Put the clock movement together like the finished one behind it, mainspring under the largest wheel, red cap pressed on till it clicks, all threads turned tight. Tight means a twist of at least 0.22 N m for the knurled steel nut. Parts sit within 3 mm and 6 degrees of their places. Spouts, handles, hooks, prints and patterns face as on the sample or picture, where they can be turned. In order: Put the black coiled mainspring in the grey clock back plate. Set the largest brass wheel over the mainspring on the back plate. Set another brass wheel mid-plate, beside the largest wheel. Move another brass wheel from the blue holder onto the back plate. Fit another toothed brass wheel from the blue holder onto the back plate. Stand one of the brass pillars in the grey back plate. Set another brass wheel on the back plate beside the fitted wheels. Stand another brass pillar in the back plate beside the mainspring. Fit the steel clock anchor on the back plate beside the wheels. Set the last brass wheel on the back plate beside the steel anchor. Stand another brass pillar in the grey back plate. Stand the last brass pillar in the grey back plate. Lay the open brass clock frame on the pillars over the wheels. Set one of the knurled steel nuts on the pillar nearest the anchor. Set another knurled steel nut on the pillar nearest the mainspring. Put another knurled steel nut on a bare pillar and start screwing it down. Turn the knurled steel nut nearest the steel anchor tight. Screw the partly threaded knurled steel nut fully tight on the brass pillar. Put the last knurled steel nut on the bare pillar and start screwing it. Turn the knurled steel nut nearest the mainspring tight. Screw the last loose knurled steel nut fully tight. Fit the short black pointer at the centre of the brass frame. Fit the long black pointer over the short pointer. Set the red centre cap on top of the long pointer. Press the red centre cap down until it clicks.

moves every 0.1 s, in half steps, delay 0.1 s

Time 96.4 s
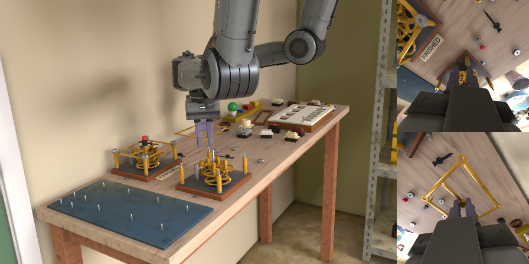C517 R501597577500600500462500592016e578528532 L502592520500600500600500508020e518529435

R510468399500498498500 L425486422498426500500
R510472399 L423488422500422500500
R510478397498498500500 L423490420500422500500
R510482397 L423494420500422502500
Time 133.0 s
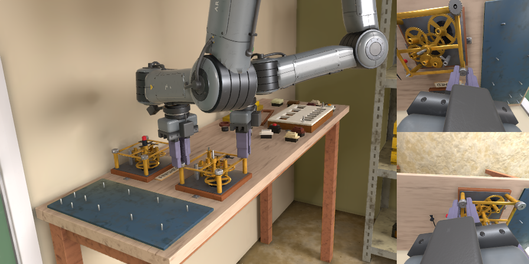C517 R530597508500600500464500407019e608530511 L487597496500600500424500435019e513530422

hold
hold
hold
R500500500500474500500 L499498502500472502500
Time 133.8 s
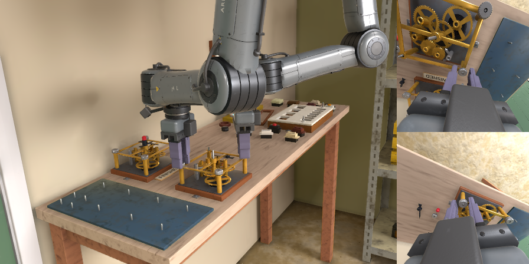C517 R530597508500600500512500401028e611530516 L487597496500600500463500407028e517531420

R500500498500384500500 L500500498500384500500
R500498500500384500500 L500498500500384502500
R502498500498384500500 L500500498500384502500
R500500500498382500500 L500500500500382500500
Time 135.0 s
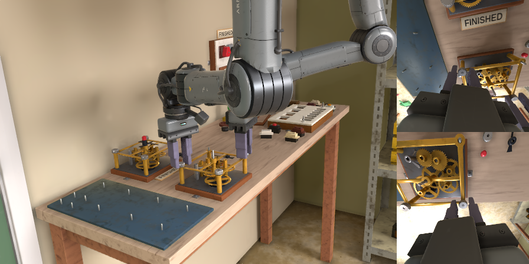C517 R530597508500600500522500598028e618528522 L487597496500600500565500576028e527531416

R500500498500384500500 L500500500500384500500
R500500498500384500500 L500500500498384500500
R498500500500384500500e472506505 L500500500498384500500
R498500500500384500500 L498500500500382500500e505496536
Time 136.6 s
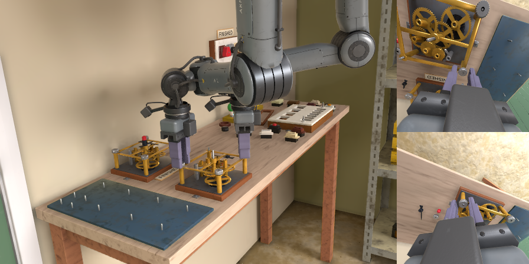C517 R530597508500600500503500400028e607530526 L487597496500600500455500411028e531530432

hold
hold
hold
hold
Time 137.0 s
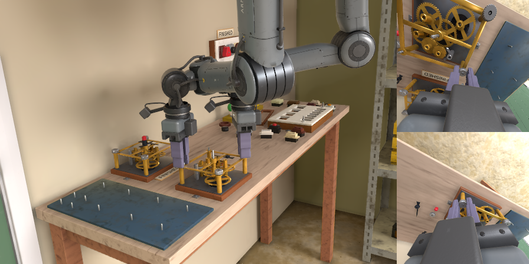C517 R530597508500600500507500400019e607530526 L487597496500600500459500409020e531529432

hold
R498500500500526500500 L499500502500526500500
R498500500500572500500 L499500502500572500500e483506465
R498500500500604500500 L499502502500604500500
R498500500500614500500 L499502502500614500500
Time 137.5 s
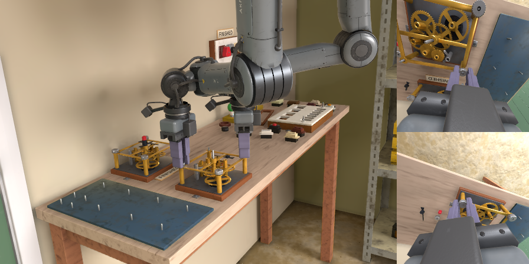C517 R530597508500600500472500404019e610529524 L487597495500600500430500428019e528530427

R498500500500616500500 L499502502500616500500
R498500500500614500500 L500502502500616500500
R498500500500614500500 L500502502500616500500
R498500500500616500500 L500502502500616500500
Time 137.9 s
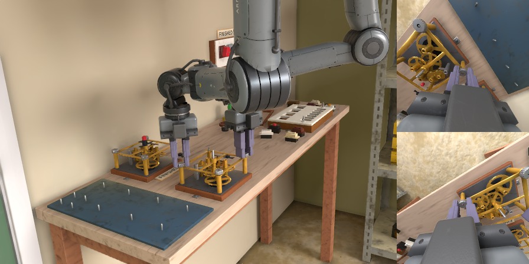C517 R530597508500600500414500450019e615529523 L487597495500600500400500496019e527531421

R498500500500616500500 L500502502500616500500
R498500500500614500500 L500502502500616500500
R498500499500616500500 L500502502500616500500
R498500499500616500500 L502502501500616500500
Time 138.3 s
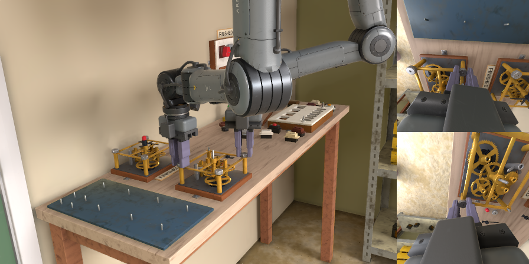C517 R530597508500600500410500543019e618528522 L486597496500600500442500581019e527531416

R498500500500616500500 L502502501500614500500
R496500501500614500500 L502502501500614500500
R496500501498614500500 L502502501500616500500
R496500501498616500500 L502502501500616500500
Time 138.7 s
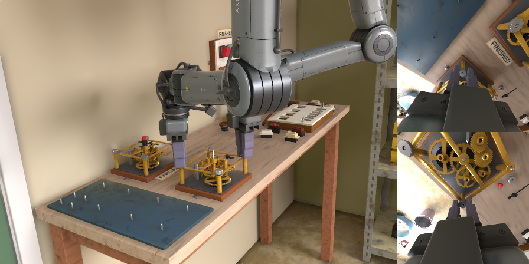C517 R530597508500600501465500594019e618528522 L486597496500600500514500599019e526531415

R496500501500616500500 L502502500500614500500
R496500501500616500500 L502502500500614500500
R496500501500616500500 L502502500500614500500
R496500501500614502500 L502502500500614500500
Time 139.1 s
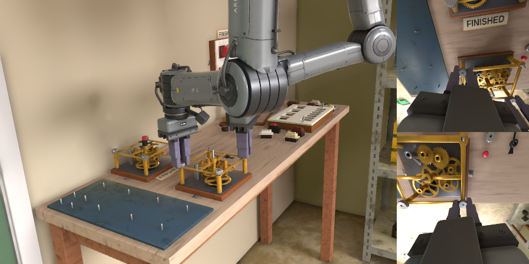C517 R530598508501600500549499587019e616528520 L487597496500600500585500553019e524531416

R496500501500614502500 L502502500500614500500e474500513
R497500503500616502500e473506474 L502502500500614500500
R497500503500616502500 L500502500500614500500
R497500503500616502500e476504471 L500502500500614500500
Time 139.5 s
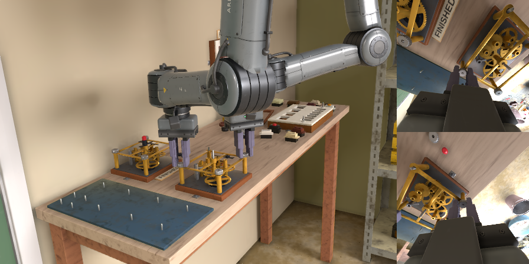C517 R530598508500600500600500508019e610530515 L487597496500600500591500459019e518531419

R499500502500616500500e487502482 L500502498500614500500
R499500502500616500500e496500491 L500502498500614500500e470496505
R499500502502616500500e500500498 L500502498500614500500e489498499
R499500502502616500500e497500503 L500502500500616500500e493500498
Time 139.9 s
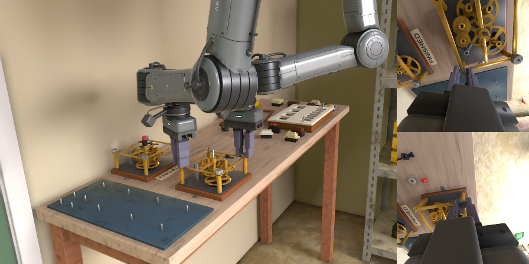C517 R530598508500600499571500429020e609530513 L487597496500600500529500404020e513530421

R498500500500618500500e500500498 L500500500500616500500e496500499
R498500500500618500500e499502496 L500500500500616500500e501502498
R498500500500618500500e496502493 L498500500500618502500e498500499
R498500500500618500500e492502483 L498500500500618500500e495500497
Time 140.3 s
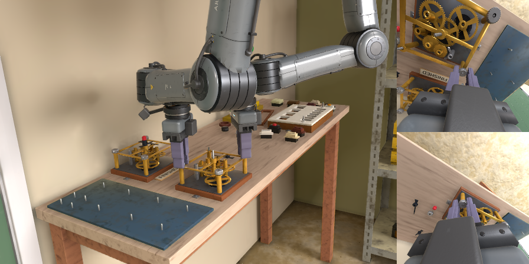C517 R530598508500600500503500400020e609530513 L487598496500600500455500411020e513530421

R500500500500592500500 L499500502500590500500e500500500
R500500500500546500500 L500500502500546500500
hold
L500500500
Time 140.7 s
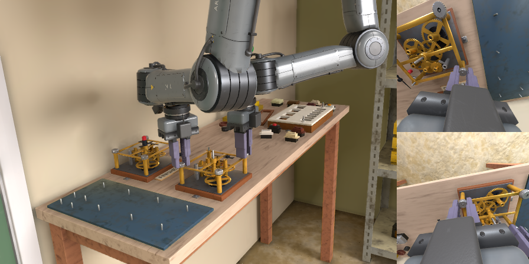C517 R530598508500600500444500417020e607530509 L487598496500600500412500453020e512530421

hold
R500500498500510500500 L500500500500510500500
R500500500500526500500 L500500500500526500500e500500498
R502500500500528500510 L500500500500528500510
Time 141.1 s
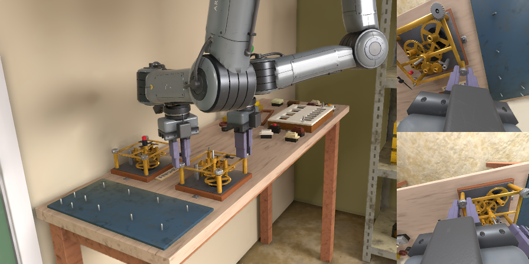C517 R530598508500600500440500420019e606530508 L487598496500600500409500458020e512530421

R501500498500516500509 L502500500500516500508
L500500500
hold
hold
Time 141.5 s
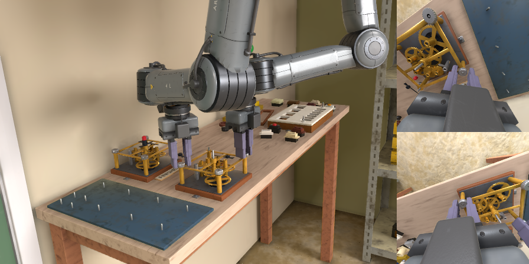C517 R530598508500600500432500426028e606529506 L487598496500600500406500467028e512530421

hold
R497490503500496500500e494506543 L502492500500492500500
R493472504500486500500e485510605 L504478499500474500500e553508506
R494468516500462500500e492504611 L508472500502448500504e568506500
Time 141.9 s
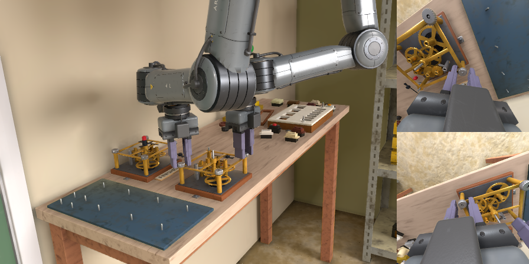C517 R529596507500600500434500425028e605531517 L487596495500600500407500463028e517531422

R492478527500430498500e508496564 L511480495500422500500e553504489
R486488526500410498500 L510488489498406500500
R480496530500402500500 L512492489500400500500
R481502531498402500500 L512494491500400500500
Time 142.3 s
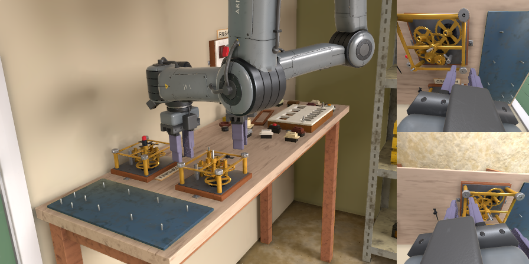C517 R527592512500600500473500404028e606530526 L489592495500600500438500422032e525531420

R482506529498402500500 L512496491500400500500
R480508530500400502500 L513496493500400502500
R479510532500400502500 L513496493500398502500
R481512531500402500500 L511496493500398500500
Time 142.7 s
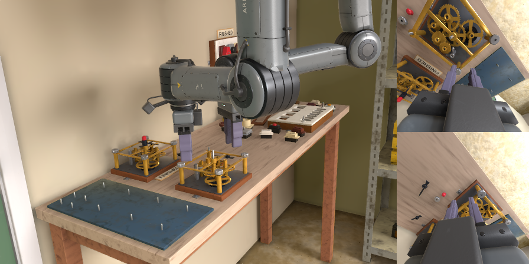C517 R523593519500600500547500412028e608530520 L491591493500600500510500400032e529531414

R481514531500400500500 L510496491500398500500
R481514531500400500500 L513498493500398500500
R480516530500400500500 L512498491500398500500
R479518532500400502500 L513498493500398500500
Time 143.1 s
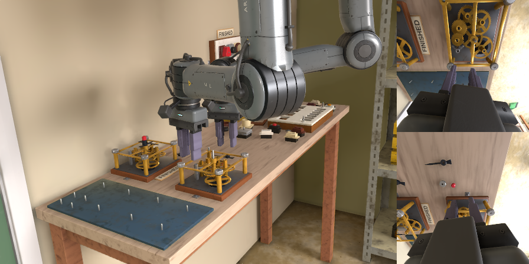C517 R519596526501600500595499468028e607530517 L494590491500600500577500436032e530531409

R479518532500400502500 L513498493500398500500
R480520530500402500500 L513500493500398500500
R480524530500402500500 L512500491500398500500
R482526529500406500508 L512498491500398500500
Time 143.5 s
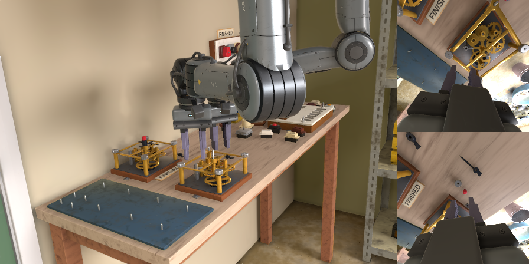C517 R514601533500600500586500551028e601531517 L497590489500600500598500519032e529530404

R486528526500418500500 L513498493500398500500
R487528522500434500500 L513500493500396500500
R491528515500454500500 L510500491500398500500
R496522507500472500500 L510500491500398500500
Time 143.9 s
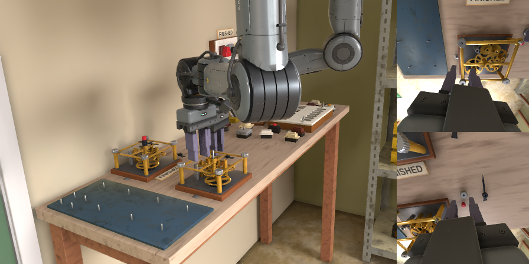C517 R511607539500600500545500589036e596531522 L500590487500600500556500583032e526530402

R499510502 L513500493500398500500
L513500493500398500500
L512500491500398500500
L512500491500398500500
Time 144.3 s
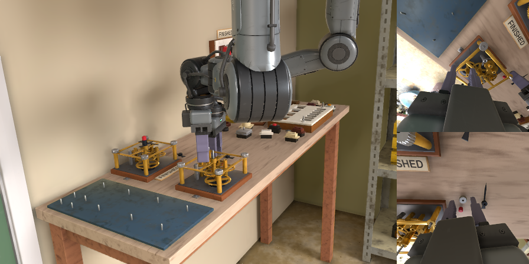C517 R510609539500600500537500593036e596531523 L502590486500600500491500600032e524530402

L513502493500398500500
L513502493500398500500
L513502493500398500500
L512502491500398498500e496500499
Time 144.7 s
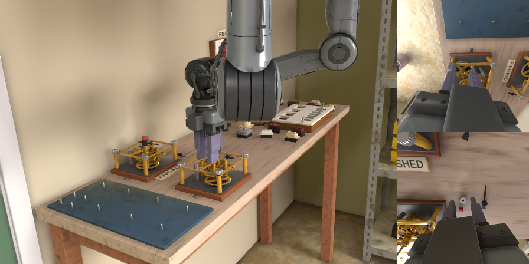C517 R510609539500600500537500593036e596531523 L505590484500600500423500564032e521530404

L512502491500398498500e504500491
L512502491500396500500e504498491
L513504493500396500500e502498493
L513504493500396500500e503500495
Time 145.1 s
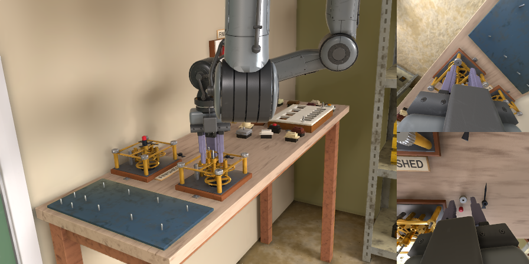C517 R510609539500600500537500593036e596531523 L508590482500600500402500482032e521530402

L512506491500396500500e503500497
L510508491500402500500e510500500
L511510493500412500500e516500506
L507508496500436500500e515500509
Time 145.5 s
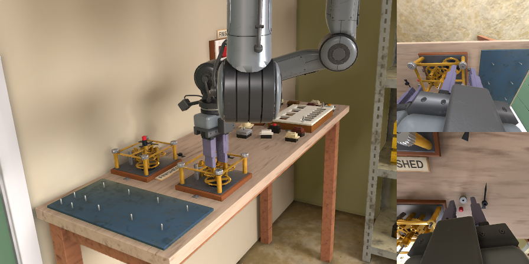C517 R510609539500600500537500593036e596531522 L510592480500600500435500424032e522530402

L504504499500470500500
hold
hold
hold
